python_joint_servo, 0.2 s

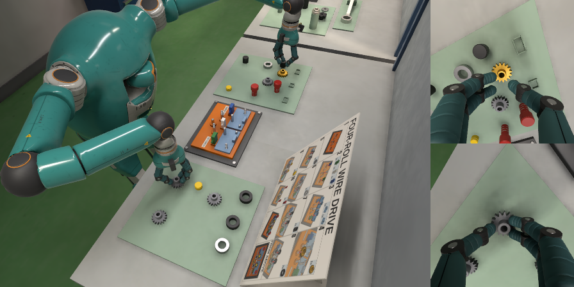R joints 91 85 -69 126 93 -82 17, 407 -260 27, 0 0 -100, 71 71 0, 19, tips 0 -18 146, 12 18 147, -12 17 146. L joints 97 77 -70 79 -83 91 -4, 563 386 66, -1 0 -100, 88 -48 -1, 17, tips 0 18 145, 12 -16 147, -12 -16 147. Torso joints 424. Base. Camera 768 -661 786, -31 57 -76, 91 41 -6
right.servo_j([1.586, 1.485, -1.197, 2.196, 1.631, -1.439, 0.304])
right.gripper.move(0.019)
right.move_thumb(0.000, -0.018, 0.146)
right.move_index(0.012, 0.018, 0.147)
right.move_middle(-0.012, 0.017, 0.146)
left.servo_j([1.687, 1.347, -1.224, 1.374, -1.454, 1.582, -0.076])
left.gripper.move(0.017)
left.move_thumb(0.000, 0.018, 0.145)
left.move_index(0.012, -0.016, 0.147)
left.move_middle(-0.012, -0.016, 0.147)
torso.move(0.424)
base.move(0.000, 0.000, 0.000)

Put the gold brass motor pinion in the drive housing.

right.move_thumb(0.000, -0.019, 0.145)
left.servo_j([1.650, 1.335, -1.231, 1.374, -1.467, 1.539, -0.085])
left.move_thumb(0.000, 0.017, 0.145)
